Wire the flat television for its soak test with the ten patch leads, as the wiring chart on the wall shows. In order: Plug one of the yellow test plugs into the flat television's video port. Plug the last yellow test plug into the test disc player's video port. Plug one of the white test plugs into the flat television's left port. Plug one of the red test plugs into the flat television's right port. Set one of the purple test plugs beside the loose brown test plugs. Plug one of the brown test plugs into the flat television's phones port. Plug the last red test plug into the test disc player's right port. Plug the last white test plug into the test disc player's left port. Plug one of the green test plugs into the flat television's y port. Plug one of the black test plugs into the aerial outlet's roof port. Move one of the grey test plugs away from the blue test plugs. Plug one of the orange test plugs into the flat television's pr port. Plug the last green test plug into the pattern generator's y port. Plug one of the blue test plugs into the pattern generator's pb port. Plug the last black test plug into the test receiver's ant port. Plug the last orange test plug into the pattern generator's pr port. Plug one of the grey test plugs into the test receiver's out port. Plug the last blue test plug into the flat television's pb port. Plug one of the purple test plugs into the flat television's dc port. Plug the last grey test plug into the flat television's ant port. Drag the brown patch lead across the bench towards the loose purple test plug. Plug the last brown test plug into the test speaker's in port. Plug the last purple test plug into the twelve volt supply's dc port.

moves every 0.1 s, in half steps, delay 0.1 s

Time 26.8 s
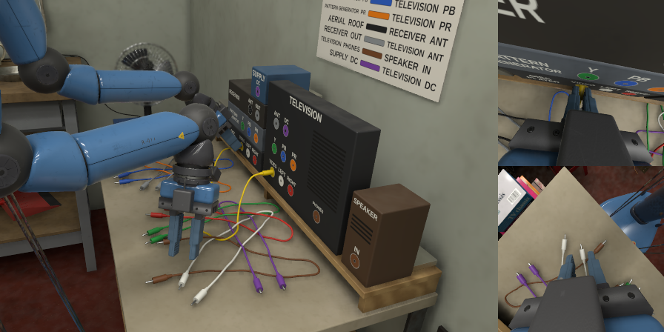C525 R477617399494594467402500518026e426555362 L497614520558578524538500408010e396553465

R501532503480498503500
R502542505474498505500
R502548505473500504500 L504498501500500500500
R499540502480500503500 L500500500
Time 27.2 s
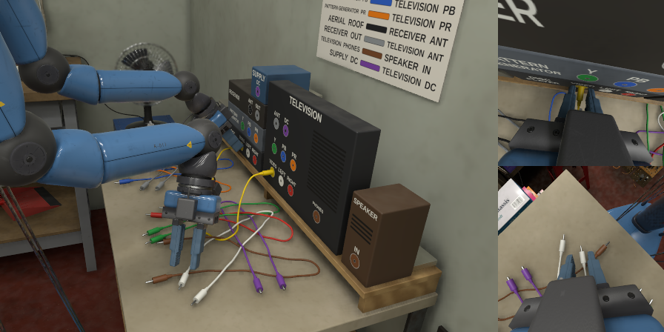C525 R478625400491588453401500517026e430554368 L497614521559577524538500407022e396553465

R500528500491500501500
R498514499
R498504499500500500473 L496496499
L487486495
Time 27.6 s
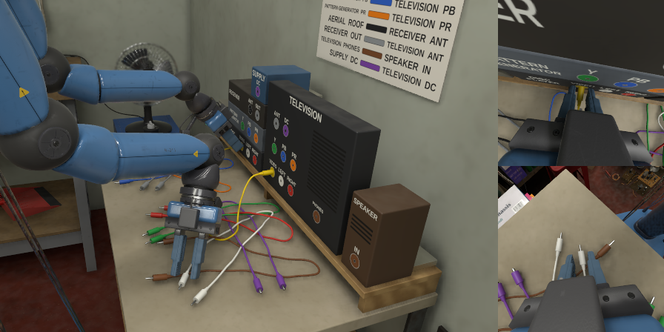C525 R478630400491584446402500517026e435551375 L497614521559577524538500407022e396552465

L476474489
L458464482
L439464474499500502505
R503504499 L426474469496500509500
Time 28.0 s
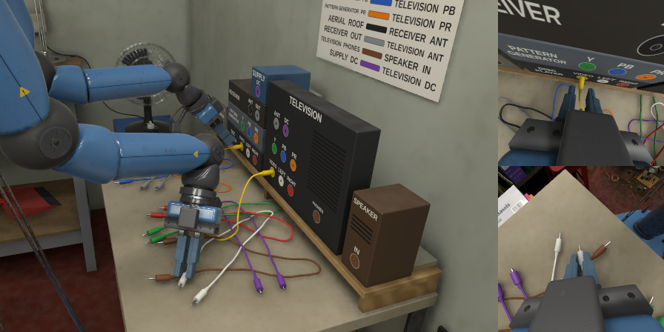C525 R477630400490583446402499517010e435551375 L489607518558578524538500407022e390554461

L421486465493500519500
L417494464491498524500
R503500499503498499500 L421500465489498524500
R504480501514498497500 L437502474490500520500
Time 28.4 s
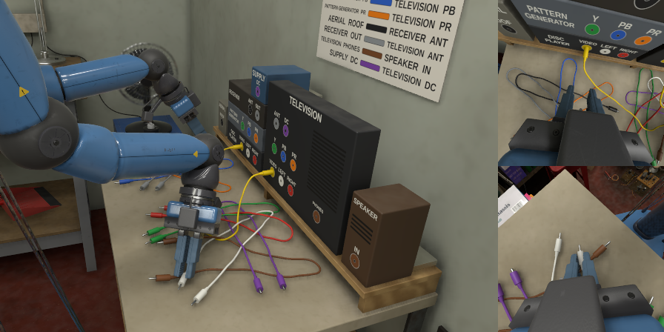C525 R477630400490584446401499517010e435551375 L471604510547586520539500408027e378556454

R505454504524492494500 L456500481494500517500
R511442515522472498500 L475498488
R521446529515450499500
R531458542504438500500
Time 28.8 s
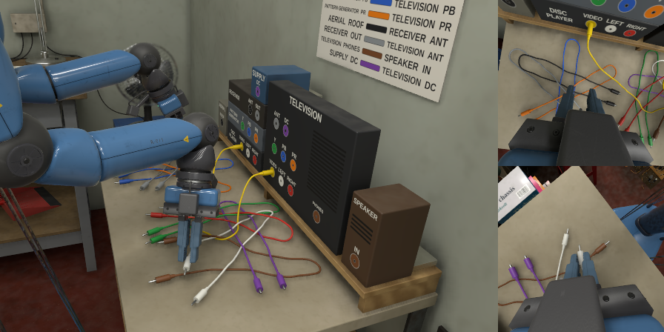C525 R480620403499591458400500502010e429554367 L463604506539591517539500408027e374556452

R534472550496432499500
R536480552493430497500
R536480552493430497500
R534478552493430495500
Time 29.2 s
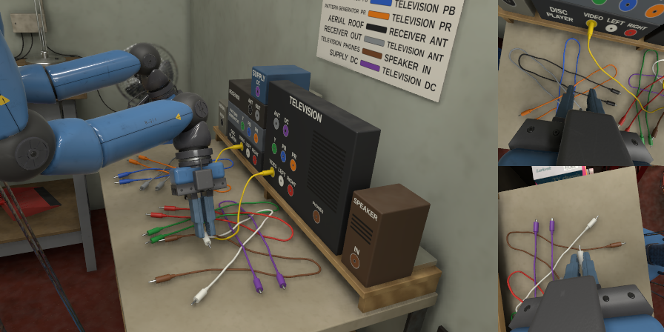C525 R487614413521590461412500452010e429554370 L463604507539591516539500408027e374556452

R534478552496430494500
R533480553496430494500
R532480555496430494500
R532480557497428492500
